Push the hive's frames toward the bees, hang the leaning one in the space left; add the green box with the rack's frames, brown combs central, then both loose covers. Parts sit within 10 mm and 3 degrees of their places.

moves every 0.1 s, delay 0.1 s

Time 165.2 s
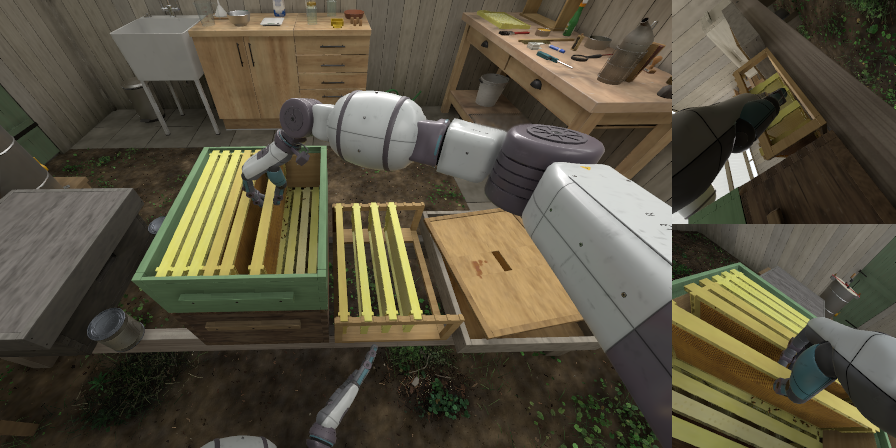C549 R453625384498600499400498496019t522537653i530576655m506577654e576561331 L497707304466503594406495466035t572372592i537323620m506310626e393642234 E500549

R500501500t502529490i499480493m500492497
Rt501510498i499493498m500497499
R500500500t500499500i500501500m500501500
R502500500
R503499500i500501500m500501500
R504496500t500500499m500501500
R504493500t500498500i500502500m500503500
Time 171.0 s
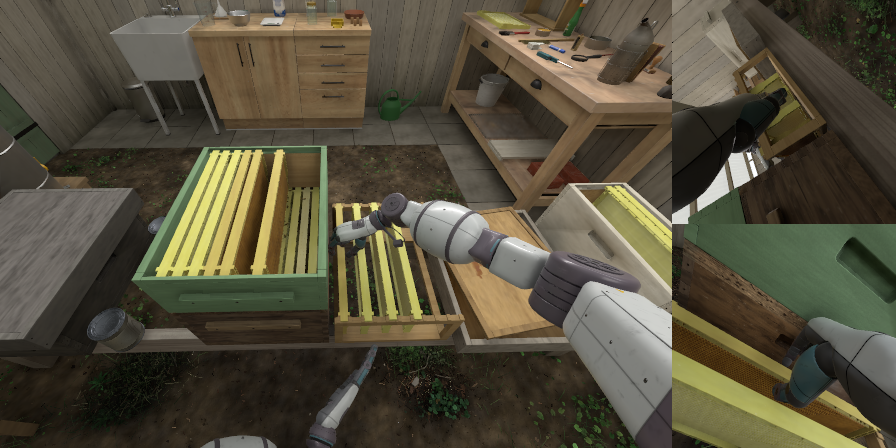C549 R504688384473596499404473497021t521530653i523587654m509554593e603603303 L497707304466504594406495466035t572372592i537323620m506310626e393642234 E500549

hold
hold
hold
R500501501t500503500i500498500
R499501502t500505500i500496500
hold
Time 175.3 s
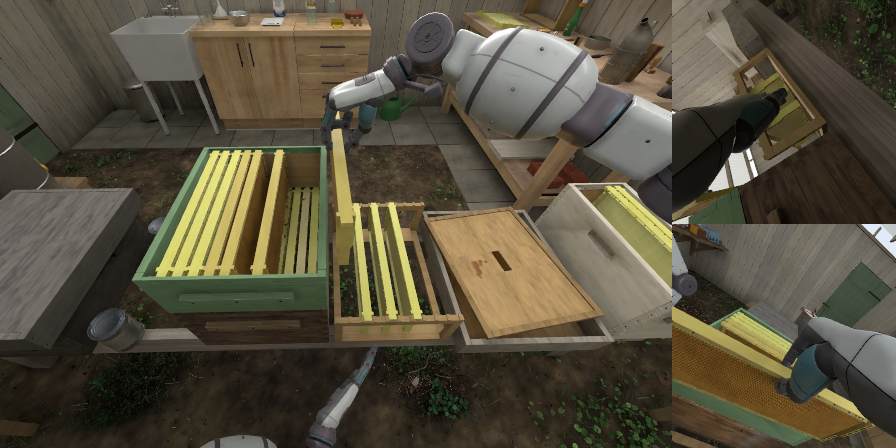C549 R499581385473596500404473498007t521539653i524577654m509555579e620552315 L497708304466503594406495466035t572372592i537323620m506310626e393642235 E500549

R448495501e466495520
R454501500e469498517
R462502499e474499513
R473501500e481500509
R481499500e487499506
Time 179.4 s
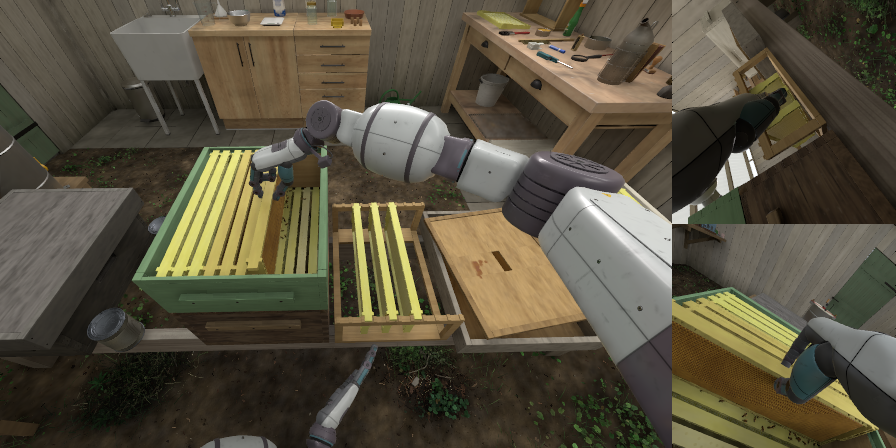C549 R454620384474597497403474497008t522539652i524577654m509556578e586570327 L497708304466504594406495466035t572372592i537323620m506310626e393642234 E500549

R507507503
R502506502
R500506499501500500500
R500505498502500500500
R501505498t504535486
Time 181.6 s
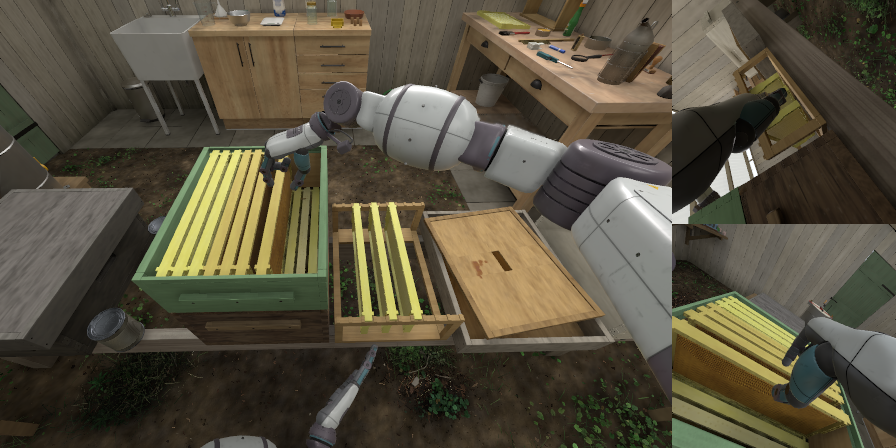C549 R467610385476597500403476497023t522528653i523588655m509555588e597563325 L497707304466503594406495466035t572372592i537323620m506310626e393642234 E500549

R555500499499500497500m500500502e536495483
R554498499500500497500m500500502e534494483
R554499499500500496500e533494482
R554499499500500496500e531494482
R554500499499500496500e529493482
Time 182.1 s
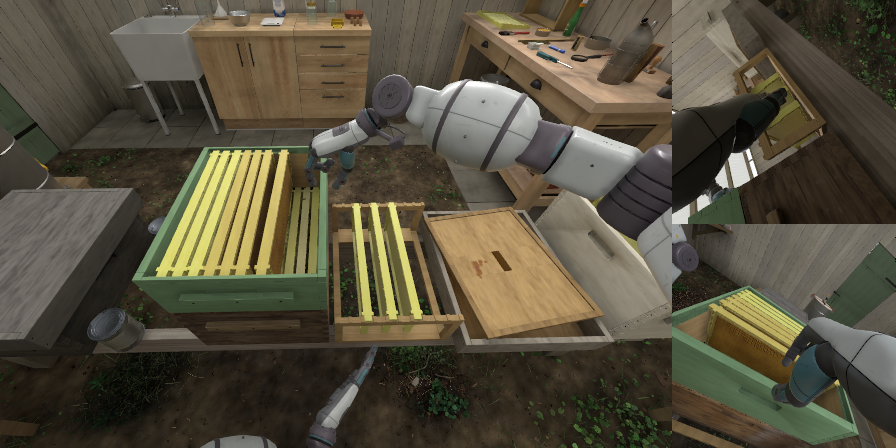C549 R495609384482598500402482497023t522528653i523587655m509555593e616560316 L497708304466504594406495466035t572372592i537323620m506310626e393642234 E500549

R551510499499500497500e526499481
R546521499499500497500e521505483
R533536500e513513487
R520546500500500498500e504518492
R507554500e497522495
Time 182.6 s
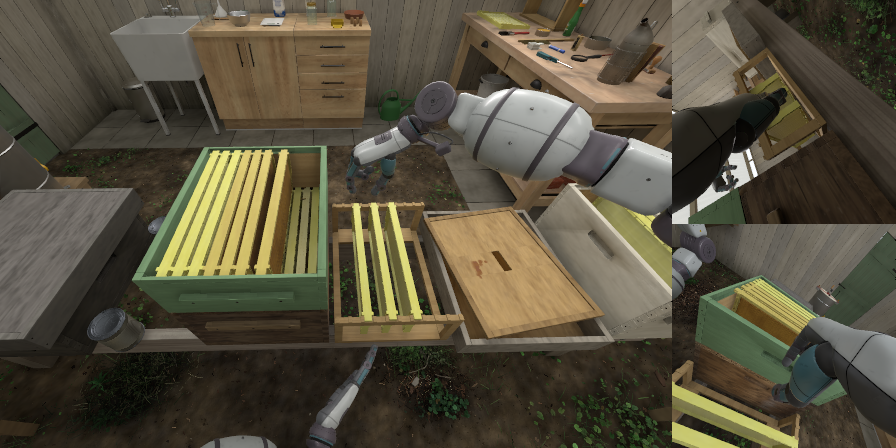C548 R519616384486599500401486498023t522528653i523587655m509555593e628561307 L497707304466504594406495466035t572372592i537323620m506310626e393642235 E500549

R502554500e494523497
R500556500e491525499
R500555500e491525499
R500554500e490524498
R500555499e488525498
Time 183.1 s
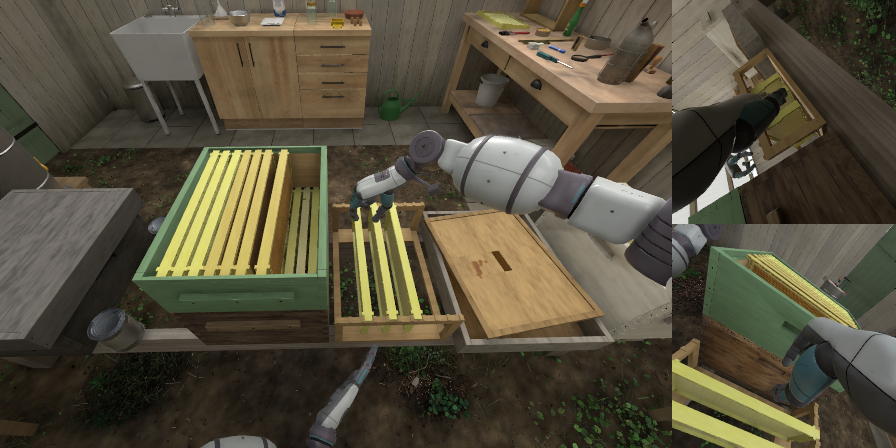C549 R522644384487599500401487498023t522528653i523587655m509555593e625574305 L497707304466504594406495466035t572372592i537323620m506310626e393642234 E500549

R500554500e487525498
R500554500e485526498
R500551500e485525498
R500544500e486522498
R500536499e488518499
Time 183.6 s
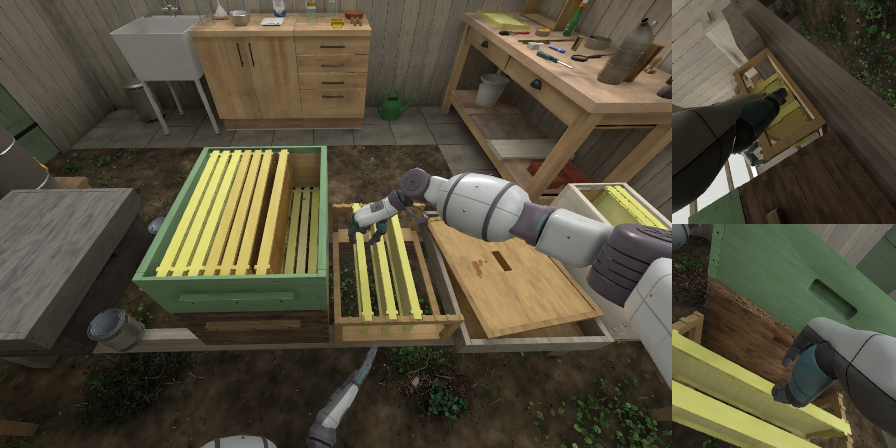C549 R522672384487599500401487498023t522528653i523587655m509555593e618587304 L497708304466504594406495466035t572372592i537323620m506310626e393642234 E500549

R500526500e491513499
R500519500e493509499
R500516500
R500509500
R500504500
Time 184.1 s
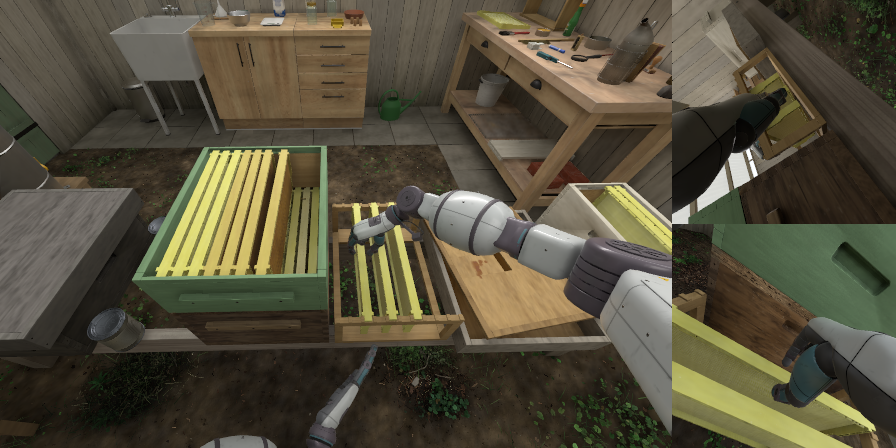C549 R522686384487599500401487498023t522528653i523587655m509555593e613594303 L497707304466503594406495466035t572372592i537323620m506310626e393642235 E500549

hold
hold
R499499501t500502500i500499500
Rt499506500i500496500
hold
R500501500t500505500i501495500
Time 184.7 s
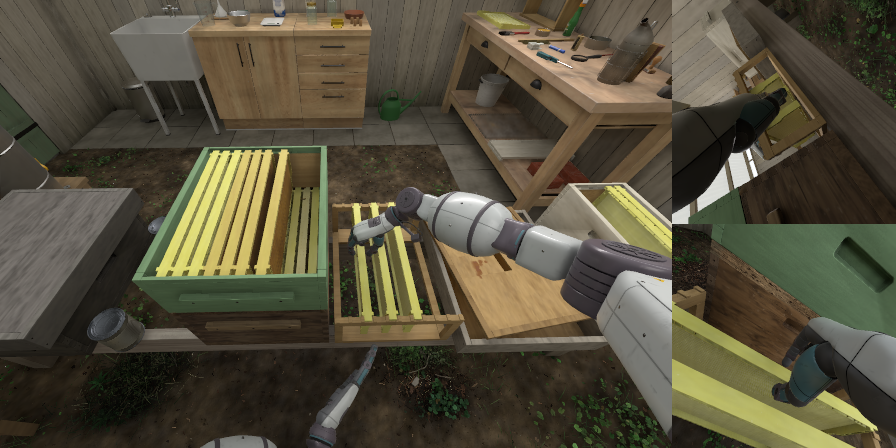C549 R522687384487599500401487498020t522530653i523586655m509555593e613594304 L497708304466503594406495466035t572372592i537323620m506310626e393642234 E500549

Rt500505500i500495500
R500501500t500504500i500496500
Rt500499500i500496500
Rt500499500i501495500
Rt501508498i501494498m500500499
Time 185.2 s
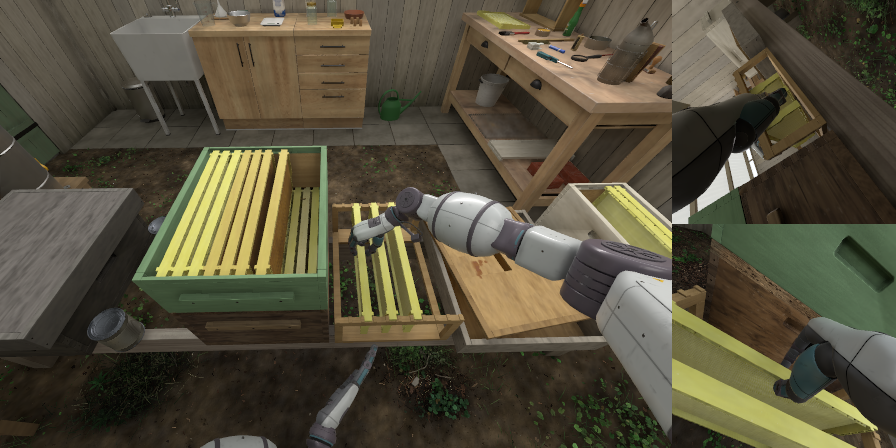C549 R522687384488599500401488498011t521536654i523580655m509555593e612594304 L497708304466503594406495466035t572372592i537323620m506310626e393642234 E500549

R500500500t502523493i503482494m500500496
Rt504536486i505470487
Rt504538485i506466485m500500496
Rm500500496
Rm500500496
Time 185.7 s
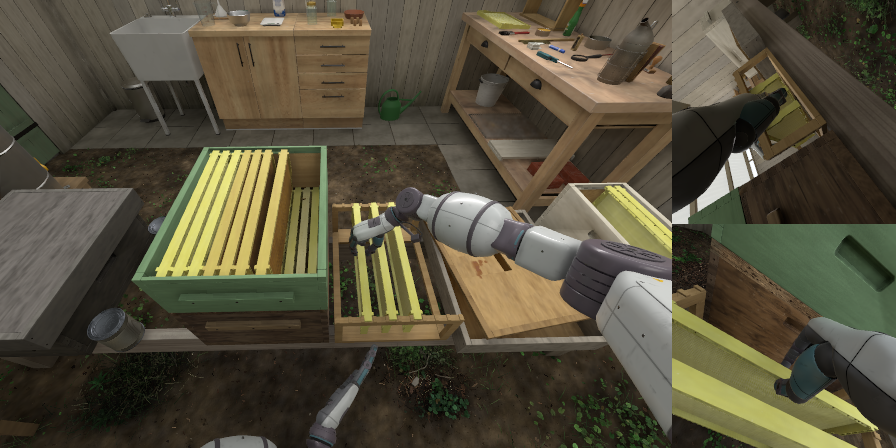C549 R522687384488599500401488498007t521538653i523577654m509555589e612594303 L497708304466503594406495466035t572372592i537323620m506310626e393642234 E500549

R499499500m500500496
Rm500500496
R498498499
Rt504536485m500500496
hold
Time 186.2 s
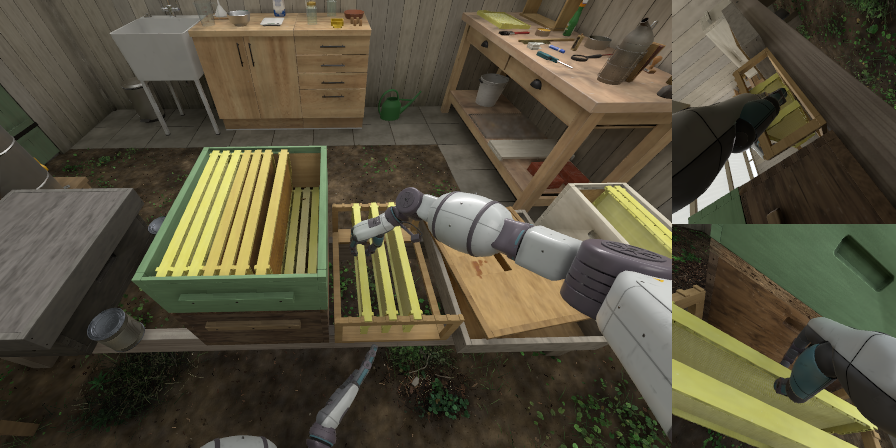C549 R522687384488599500401488498007t522539653i525577654m509555583e613594303 L497708304466503594406495466035t572372592i537323620m506310626e393642234 E500549

hold
R499498499m500501498
R499496500
R499490500
R499483499
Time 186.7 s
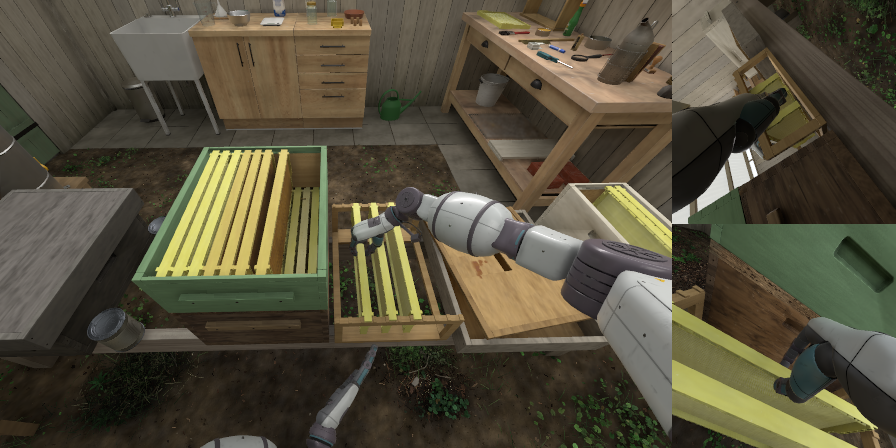C549 R521686384488599500401488498008t522539653i525577654m509556578e613594303 L497708304466504594406495466035t572372592i537323620m506310626e393642234 E500549

R500476499500500500500
R501472499e512484502
R502466500e513480503
R501461500
R500454500
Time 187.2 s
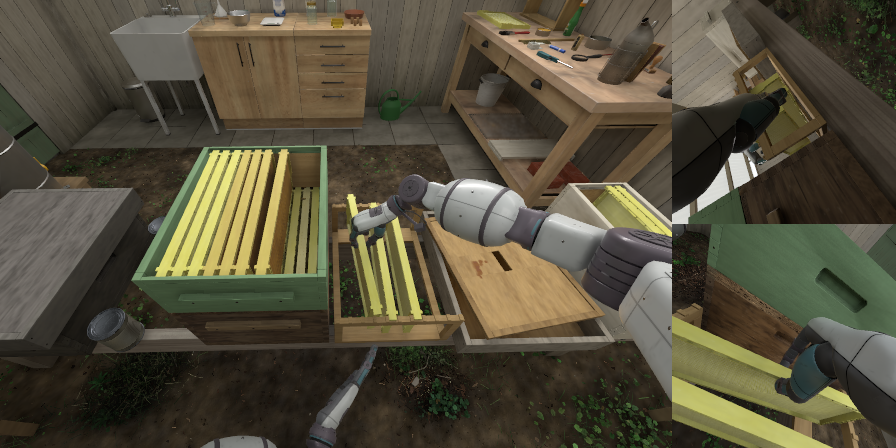C549 R521673384488599500401488498007t520539653i526577655m509556578e618588304 L497707304466503594406495466035t572372592i537323620m506310626e393642234 E500549

R500448499t508536485e514475502
R500441500e514471503
R500440500e513471503
R498441500499500500500e510473503
R498442501e509473503
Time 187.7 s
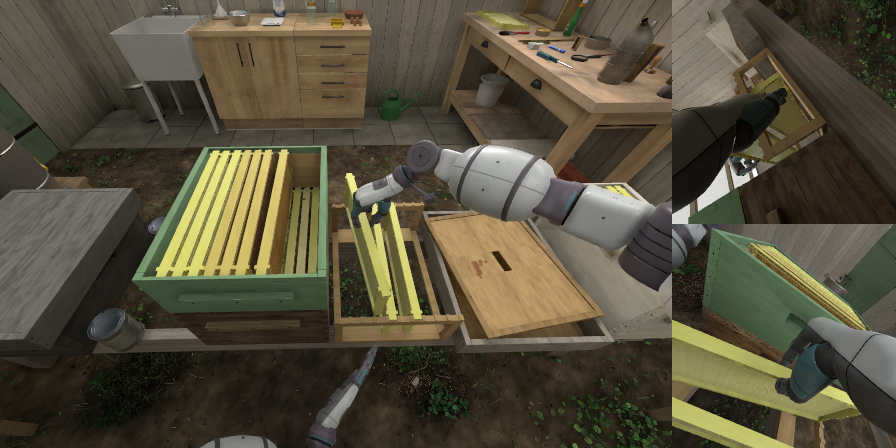C549 R521645384488599500401488498007t520539653i526577655m509556578e625575305 L497708304466503594406495466035t572372592i537323620m506310626e393642234 E500549

R497441501t509536485e507473504
R497442501e505474504
R496440501e503474505
R495440501e502474505
R495442501e501475505
